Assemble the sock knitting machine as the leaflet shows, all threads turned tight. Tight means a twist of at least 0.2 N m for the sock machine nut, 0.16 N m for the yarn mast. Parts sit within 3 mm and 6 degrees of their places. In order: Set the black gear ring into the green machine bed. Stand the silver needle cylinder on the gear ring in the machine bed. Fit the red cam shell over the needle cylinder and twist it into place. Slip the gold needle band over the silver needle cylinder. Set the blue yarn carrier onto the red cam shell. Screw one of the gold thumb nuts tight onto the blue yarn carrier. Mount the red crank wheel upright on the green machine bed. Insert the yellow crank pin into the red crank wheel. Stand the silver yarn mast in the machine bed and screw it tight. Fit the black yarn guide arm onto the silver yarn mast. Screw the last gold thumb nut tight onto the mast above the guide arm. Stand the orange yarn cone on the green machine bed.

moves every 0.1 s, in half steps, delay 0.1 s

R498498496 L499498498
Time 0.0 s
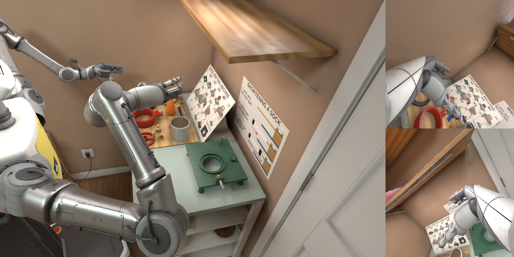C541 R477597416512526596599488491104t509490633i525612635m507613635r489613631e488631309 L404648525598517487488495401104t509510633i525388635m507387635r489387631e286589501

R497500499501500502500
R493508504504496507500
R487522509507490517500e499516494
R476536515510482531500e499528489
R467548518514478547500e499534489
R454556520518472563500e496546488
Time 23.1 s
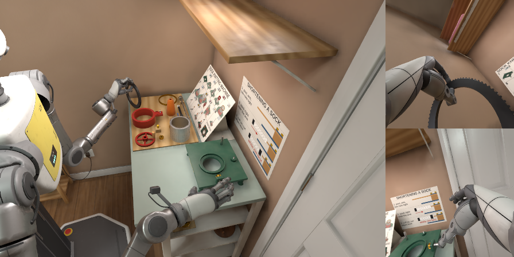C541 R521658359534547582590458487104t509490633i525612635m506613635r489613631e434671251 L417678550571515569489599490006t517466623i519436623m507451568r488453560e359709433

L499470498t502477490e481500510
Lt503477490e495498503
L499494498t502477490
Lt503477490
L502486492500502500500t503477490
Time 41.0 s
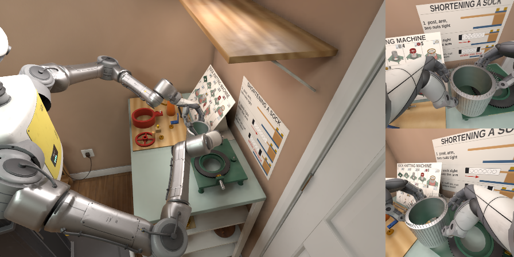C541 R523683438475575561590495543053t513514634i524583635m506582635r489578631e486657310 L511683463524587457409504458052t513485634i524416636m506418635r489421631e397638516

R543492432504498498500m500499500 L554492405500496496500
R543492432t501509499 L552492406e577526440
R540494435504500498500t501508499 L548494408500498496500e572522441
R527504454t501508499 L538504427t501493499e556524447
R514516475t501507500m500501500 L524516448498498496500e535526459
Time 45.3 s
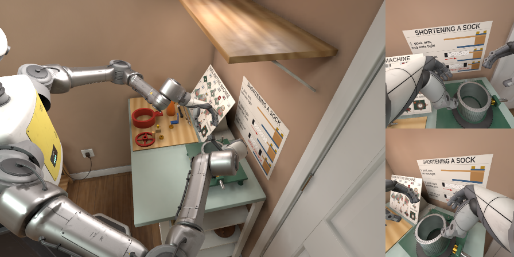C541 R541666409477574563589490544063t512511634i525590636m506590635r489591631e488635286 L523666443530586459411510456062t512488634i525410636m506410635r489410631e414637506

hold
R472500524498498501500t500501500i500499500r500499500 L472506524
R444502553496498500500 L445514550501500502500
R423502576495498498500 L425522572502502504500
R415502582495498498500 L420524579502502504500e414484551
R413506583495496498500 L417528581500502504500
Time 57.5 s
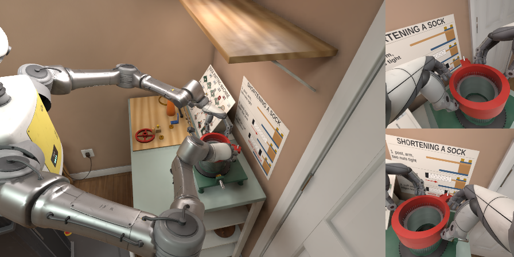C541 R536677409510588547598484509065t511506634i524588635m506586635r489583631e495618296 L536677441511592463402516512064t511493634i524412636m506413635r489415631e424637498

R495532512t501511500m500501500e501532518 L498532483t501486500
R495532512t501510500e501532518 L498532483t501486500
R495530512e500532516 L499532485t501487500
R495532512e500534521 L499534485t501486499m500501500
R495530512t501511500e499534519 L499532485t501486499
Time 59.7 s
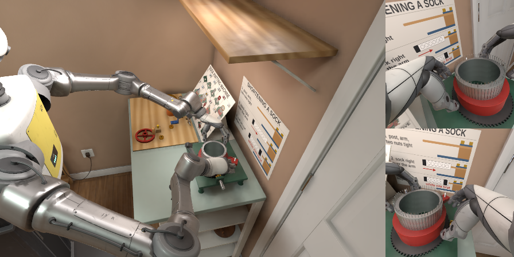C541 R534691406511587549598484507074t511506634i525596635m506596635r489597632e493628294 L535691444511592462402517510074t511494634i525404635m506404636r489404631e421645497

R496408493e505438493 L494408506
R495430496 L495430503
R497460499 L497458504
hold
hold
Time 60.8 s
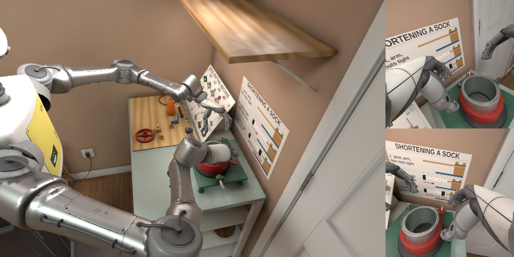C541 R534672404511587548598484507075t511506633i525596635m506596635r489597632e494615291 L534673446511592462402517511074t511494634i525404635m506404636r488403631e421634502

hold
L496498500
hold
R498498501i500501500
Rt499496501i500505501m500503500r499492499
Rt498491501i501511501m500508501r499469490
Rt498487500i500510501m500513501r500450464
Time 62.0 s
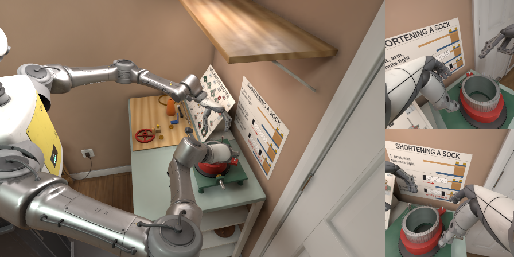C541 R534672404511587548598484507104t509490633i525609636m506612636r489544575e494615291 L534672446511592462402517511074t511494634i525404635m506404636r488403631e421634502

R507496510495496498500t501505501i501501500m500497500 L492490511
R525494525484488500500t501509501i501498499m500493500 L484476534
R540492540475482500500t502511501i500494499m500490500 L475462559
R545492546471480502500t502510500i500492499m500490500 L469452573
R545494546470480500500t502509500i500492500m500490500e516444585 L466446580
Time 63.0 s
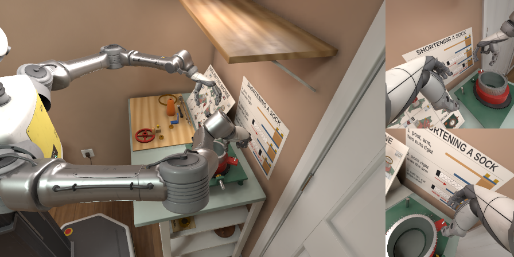C541 R551672419501599516593494536060t513514634i526590636m506589636r490543572e498599319 L524655473512592462402517510074t511494634i525404635m506404636r488403631e406621515

R531546529481486499500t501509500i500489500m500489500e496524582 L484472534
R521556518486490499500t501509500i500489500m500489500 L491486514
R510548506t502510500i500489500m500489500
R502524499t502510500i500489500m501489500
Rt502510500i500494500m501494500
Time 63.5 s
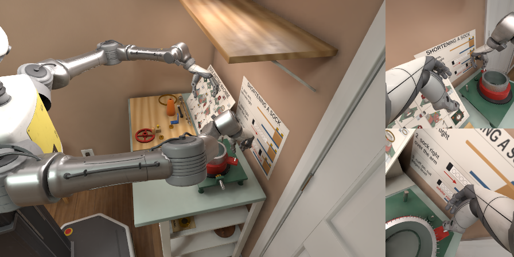C541 R558683426499600500588501547029t515527634i526573636m506571636r490543572e498603337 L520650482512592462402517511074t511494634i525404635m506404636r488403631e402618517

Rt501509500i500494500m500494500
Rt501503500i500495500
Ri500498499m500498499
Rt500505498i499496498m500496498r500500498
R500500496t500501500i500499500m500499500r500500499 L502500495
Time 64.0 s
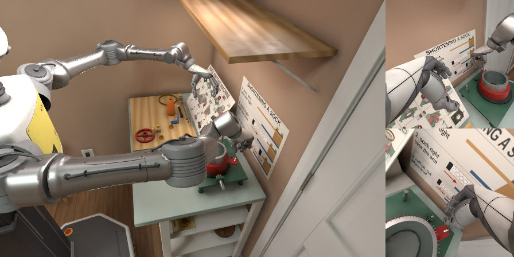C541 R558684426500600500588500547009t516537634i526563635m507562635r490543572e498603336 L520650482511592462402517511074t511494634i525404635m506404636r488403631e402618517

Rt500501500i500499500m500499500
Rt500506498i500497499m500498499r500501499
R498498496t500500501i501500500m500501500r500500501
Rt500499501i500501501
R498502496i500502501
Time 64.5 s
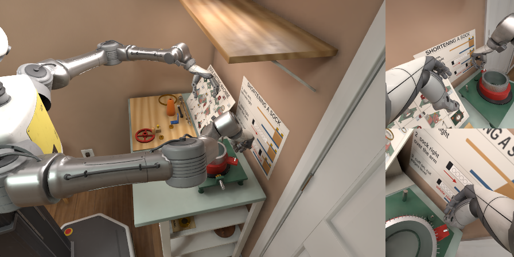C541 R559684426500600500588500547003t517542634i526560635m507560634r490543571e498604336 L521650481511592462402517511074t511494634i525404635m506404636r488403631e403618517

R499522503
R499540507498498501500
R499544507
R497536504500500500500
R496526493
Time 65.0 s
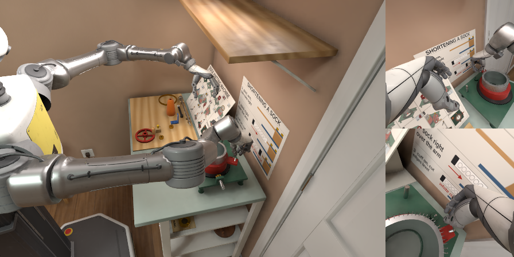C541 R559691427499600499588501548006t517540635i525562635m507562635r490543572e498608339 L521650481511592462402517511074t511494634i525404635m506404636r488403631e403618517

R496516484
R497508474502502499500e502502492
R497502465500504500500e502494483
R492500452500504500500
R488500440500506500500t500497500
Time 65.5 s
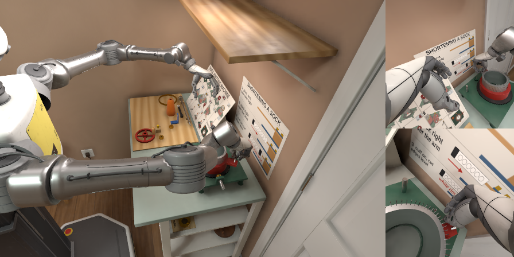C541 R558695422500600500589501546004t517542634i525562635m507562635r490543572e498610336 L521650481511592462402517511074t511494634i525404635m506404636r488403631e403617517

R481498435500506500500
R475498436500506500500t499495501
R466500441500506500500
R460500447501506502500t499494502
R454500452501506502500e498494458
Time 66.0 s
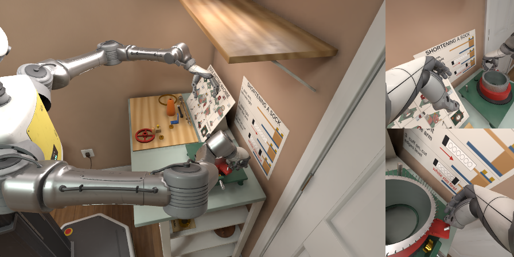C541 R553695407500600500591500541005t517541634i525562635m507562635r490543572e499608321 L521650481511592462402517511074t511494634i525404635m506404636r488403631e403618517

R450500459498506501500t499495501
R444500464498506501500
R439504471498506501500
R439498480500506500500
R436500487e498498488
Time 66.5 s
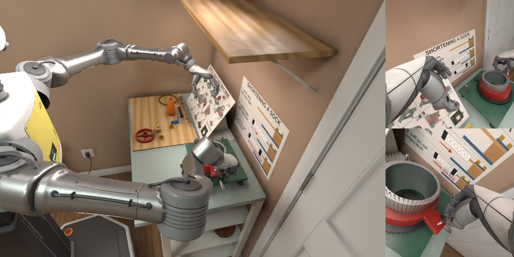C541 R540695399500600500593500536007t517539634i525562635m507562635r490543572e498607310 L521650481511592462402517511074t511494634i525404635m506404636r488403631e403617517

R435500494501504502500
R435498501498506501500
R438496511498506501500
R437500518500506500500
R441500525500506500500t500499500e506506536
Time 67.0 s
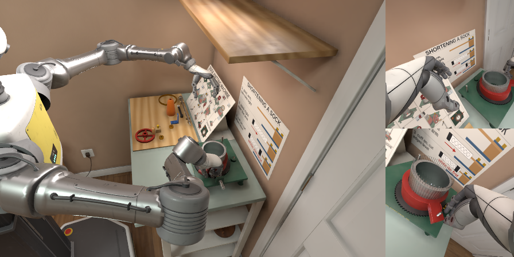C541 R524695399500600500595500532009t516537635i525562635m507562635r490543572e498608308 L521650481511592462402517511074t511494634i525404635m506404636r488403631e403617517

R444500530
R449498536498504501500t500501500
R456496537500506500500
R467498531t500502500
R477498521500504500500t500502500
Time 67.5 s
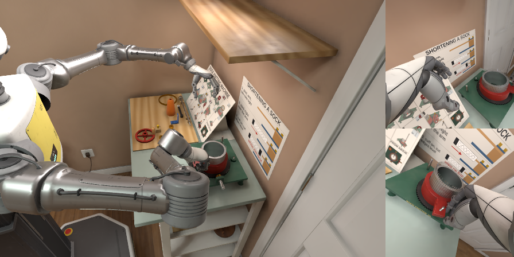C541 R511695407500600500596500527009t516537635i525562635m507562635r490543572e499610317 L521650481511592462402517511074t511494634i525404635m506404636r488403631e403618517

R482498517
R485498515
R491498512500500500500i500498500
hold
hold
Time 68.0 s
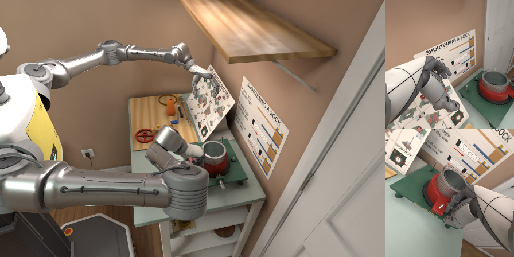C541 R508695410500600500597500525007t517539635i525562636m507562635r490543572e499611322 L521650481511592462402517511074t511494634i525404635m506404636r488403631e403618517

hold
Ri501499499
hold
hold
R498498501
Ri500501500
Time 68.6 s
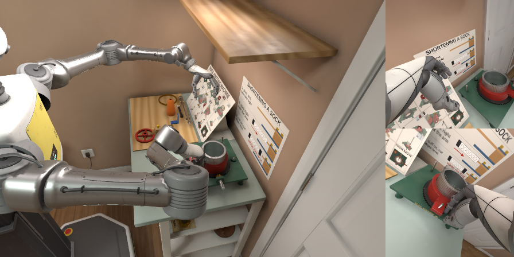C541 R508695411500600500597500525006t517539635i526560635m507562635r490543572e499611322 L521650481511592462402517511074t511494634i525404635m506404636r488403631e403618517

hold
Ri500501501
Ri500501501
R500486496i500501501
R500466491e501472493
R501450488e501460486
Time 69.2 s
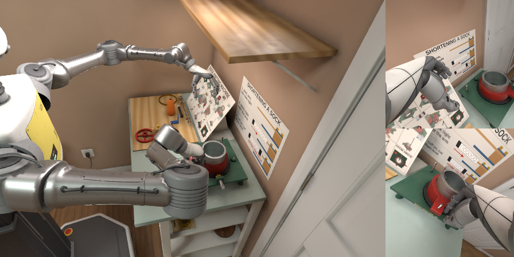C541 R508693411500600500597500525007t517539635i526562636m507562635r490543572e499611322 L521650481511592462402517511074t511494634i525404635m506404636r488403631e403618517

R500444487e499460485
R501454488e499466489
R501476493e499486494
Re500498500
hold
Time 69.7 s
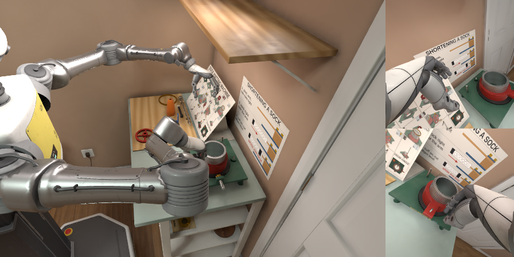C541 R509683409500600500597500525007t517539635i526562636m507562635r490543572e499602319 L521650481512592462402517511074t511494634i525404635m506404636r488403631e403618517

hold
hold
R496498497
Lt500502500i499498500m500506498r500501500
Lt499506501i496492501m499524489r499518496
Lt498512500i494487500m499540470r499544478
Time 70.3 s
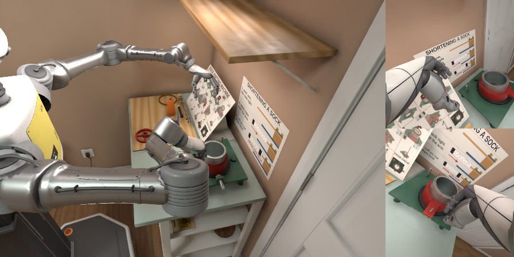C541 R509684409500600499597500525007t517539635i526562636m507562635r490543572e499602319 L521650481511592462402517511074t511494634i525404635m506404636r488403631e403618517

Lt498513499i493488499m500540457r500550452
Li495493498m502523459r502531448
Lr502510468
Lr501501489
Lm500501496r500500495
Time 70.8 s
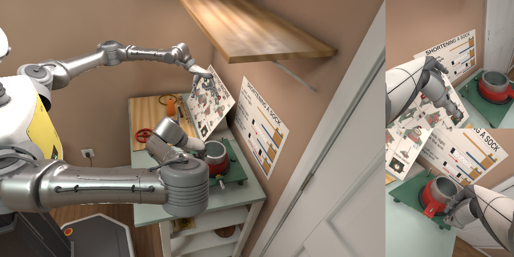C541 R509684409500600499597500525007t517539635i526562636m507562635r490543572e499602319 L521650481511592462402517511073t509510633i516389635m507452584r489457577e403618517

R501498493 L494500501500498500500t501496501i500502501
R511498469 L479514520503492501500t501493501i500506501
R521498439 L460530544505486504500t502490501i500509501
R530498413e491490416 L445542562508480507500t502490500i500510500e449500523
R537498400e484486407 L436548571509476509500t502491500i500510500e435498523
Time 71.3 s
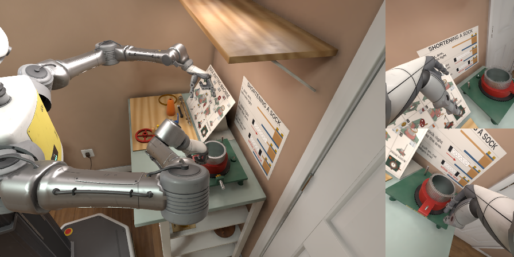C541 R511684403500600499597500525007t517539635i526562636m507562635r490543572e498602313 L517653486512592464401515506062t510503634i516395636m507453580r489457572e398619519

R539500395e477488403 L432550575509476509500t502491497i500510497e436500521
R540500397e474492405 L433550577509476509500t502491494i500510494e440502519
R538500398e469490408 L435546578509476509500t503490491i500510491
R538500398e465488414 L435546578509474509500t502490491i500509491
R540498397 L433548577509474509500t502490494i500509494
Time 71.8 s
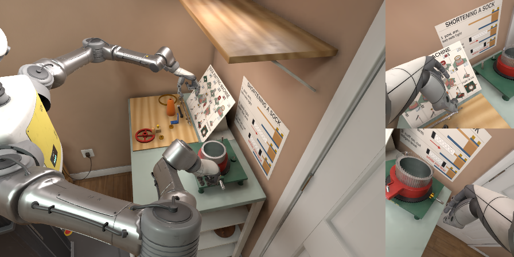C541 R520684380500600500597500525007t517539635i526562636m507562635r490543572e492599288 L502665504512595473401509487040t513488630i516411631m507453580r489457572e381618525

R540498397 L433548577509476509500t502491497i501510497
R538500398 L433548579509476509500i501510500
R536498403e460486442 L435548578509476509500i501505500
R532498417 L435552578509474509500t500497500i500503500
R523498438 L436554575509476509500t500497500
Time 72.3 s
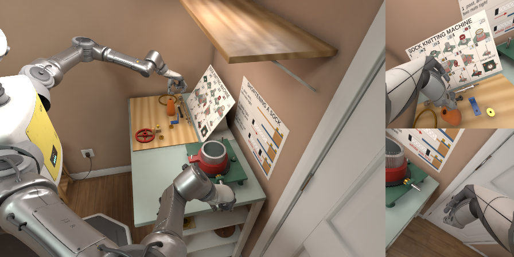C541 R531684352500600500597500525007t517539635i526562636m507562635r490543572e481596268 L484679527510598484407503464019t515475622i517427624m507453580r489457572e367618527

R512500464 L436558575509476509500t499502499i500504499r500500499
L438560574509476509500t500497498i502508497m500500498r500500497
R499498498 L441564572508476507500t500499500i500501500m500499500r500500499
L440566571510478506500t500494499i500502499m500499500
L441568568510478506500t500491499i500505499m500500497r500499497
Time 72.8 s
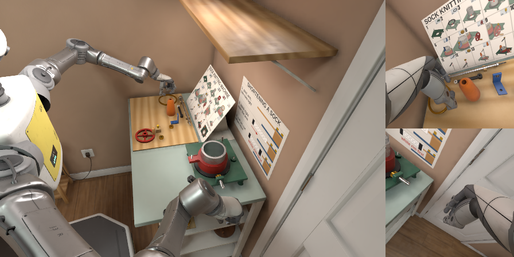C541 R534684343500600500597500525007t517539635i526562636m507562635r490543572e477594263 L468694547505600492416500445013t516472621i519432622m507453579r489457570e358622527

L444566564508480507500t500499501i499497501m500500501r500500501e495530496
L454556554507482508500e500524496
L465542541507486505500e503522496
L480524522
hold
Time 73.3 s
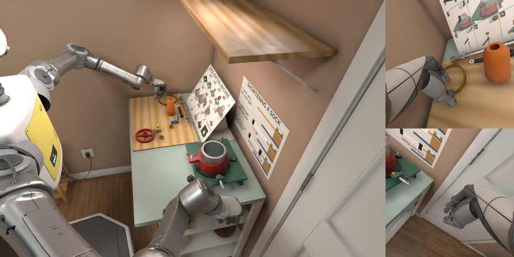C541 R534684343500600499597500525007t517539635i526562636m507562635r490543572e477595263 L456710563500600499426499432013t516470622i518428624m507453580r489457571e355628526

hold
hold
hold
L499518498500498500500
L499538498
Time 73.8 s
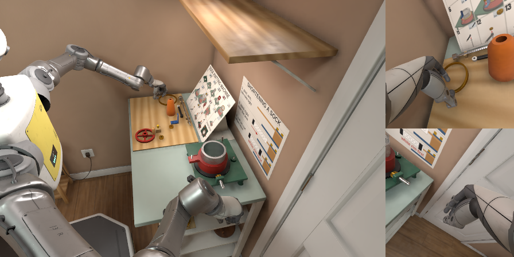C541 R534684343500600500597500525007t517539635i526562636m507562635r490543572e477594263 L455711564500600500427500432013t516470623i518428624m507453580r489457571e355629526

L496546497
L497540499
L499530498
L499520498
L497510499
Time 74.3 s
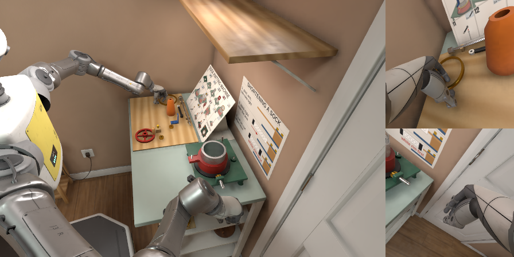C541 R534684344500600499597500525007t517539635i526562636m507562635r490543572e477594263 L455721564500600500428500431013t516470623i518428624m507453580r489457571e357636525

L496504497
hold
Lt500498500i500501501
Lt501495500i501504501
hold
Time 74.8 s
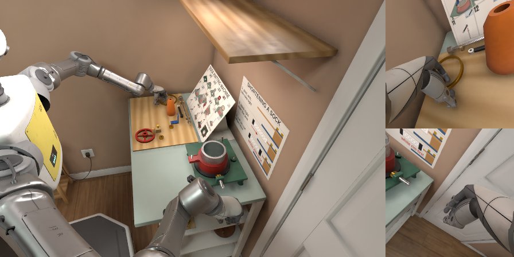C541 R534684343500600500597500525007t517539635i526562636m507562635r490543572e477594263 L455722564500600500428501431013t516470622i518428623m507453580r489457571e357637524

Lt501495500i501505500
Lt501495500i500505500
Lt501495500i500505500
Lt501495500i500504500
Lt501495500i500504501
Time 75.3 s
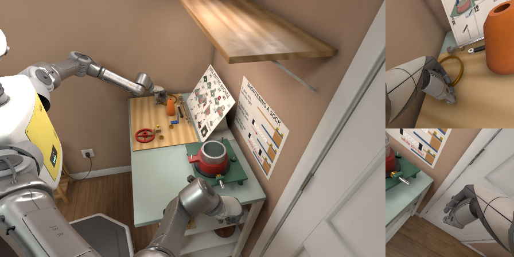C541 R534684343500600500597500525007t517539635i526562636m507562635r490543572e477594263 L455722564500600500428501431001t518462622i519435623m507453580r489457571e357637524

Lt500499500i500504501
Lt500501500i501504501
Li501505500
Li501505500
Lt500495498i500503498
Lt502486495i502510494m500500497r500499498
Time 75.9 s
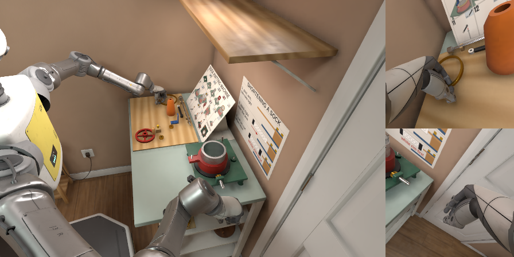C541 R534684343500600500597500525007t517539635i526562636m507562635r490543572e477594263 L455722564500600500428500431000t518461623i520440624m507453580r489457571e357637524

Lt502478490i503518488r500500497
Lt502477490i504520488m500500496r500500497
Lt502478490m500500497r500500497
Lt502479490m500500497r500500497
Lt502479490m500500497r500500497
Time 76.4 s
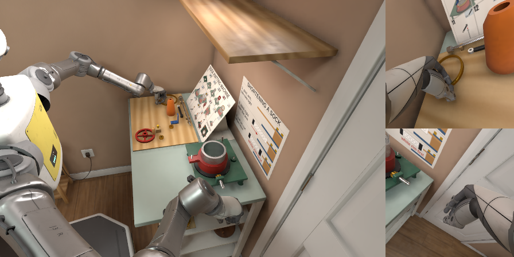C541 R534684343500600500597500525007t517539635i526562636m507562635r490543572e477594263 L455722564500600500428500431000t518457622i520441622m507453576r489456568e357637524

Lt502478490m500500497r500499497
Lt502478490m500500497r500499497
L497500499t502478490m500500497r500499497
L497494499t502478489m500500497r500499497
L497486499t502478489m500499497
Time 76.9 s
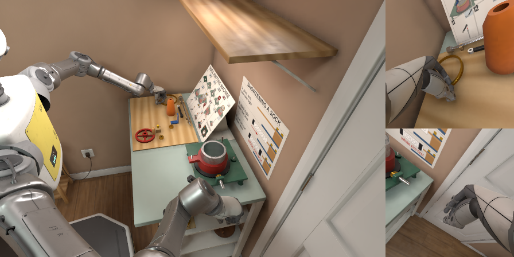C541 R534684343500600500597500525007t517539635i526562636m507562635r490543572e477594263 L455722564500600500428500431000t518457622i520441623m507453571r489455563e357637524

L497470499t502479490i504520487r500499498
L499454498t502479490m500499498r500499499
L499438498t502479489
L499430498t502479489
L499434498t502479489
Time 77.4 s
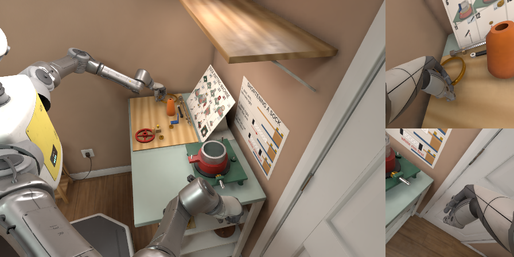C541 R534684344500600499597500525007t517539635i526562636m507562635r490543572e477594263 L455715564500600500428500431000t518457622i520441623m507452568r489454560e355632525

L499444498t502479489
L499464498t502479489
Lt502479489
Lt502479489
Lt502479490
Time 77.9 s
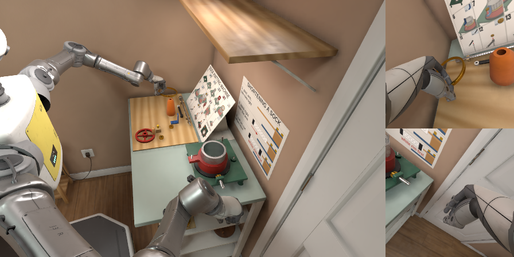C541 R534684343500600499597500525007t517539635i526562636m507562635r490543572e477594263 L455704564500600500428500431000t518457622i520441623m507452567r489454560e354625527

Lt502479490i504521486
Lt502479490
L497496499t502479489
L497494499t502479489
Lt501479489
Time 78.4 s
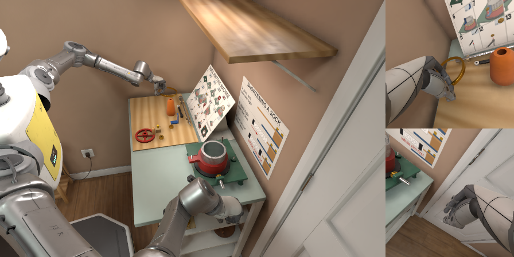C541 R534684344500600499597500525007t517539635i526562636m507562635r490543572e477594263 L455704564500600500428500431000t518457622i520441623m507452567r489454560e354625527

Lt501479490
L499496498t501479490
Lt501479490
L501478493t501479490
L506448486502502499500t501479490e502468504
L513420473502506499500t501479490
L517408459500510500500t501479490
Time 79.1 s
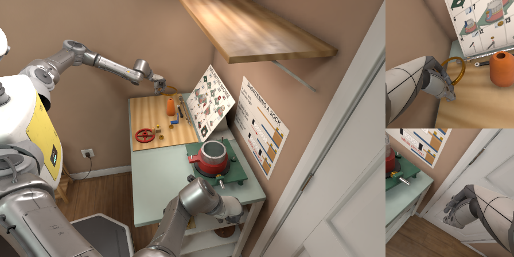C541 R534684344500600499597500525007t517539635i526562636m507562635r490543572e477594263 L456700563500600500427500431000t518457622i520441623m507452567r489454560e353622527

L524410444501514502500t501479490
L532420433501518502500t501479490
L540438422499520503500t501479490
L542456414499522503500t501479490
L545470406500524504500t501479490
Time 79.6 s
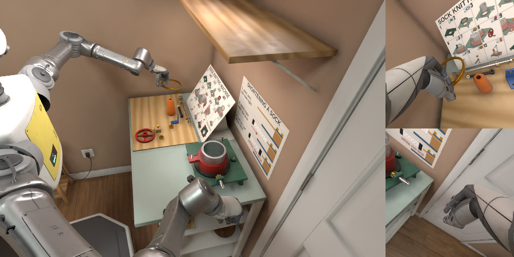C541 R534684343500600499597500525007t517539635i526562636m507562635r490543572e477594263 L462680549498600501419499441000t518457622i520441623m507452567r489454560e354613527

L547480402500526504500t501479490
L547484402499526503500t501479490e552512499
L548486404501524502500t501479490e555514497
L546486405501524502500t501479490e559516496
L547486402499524503500t501479490e564520493
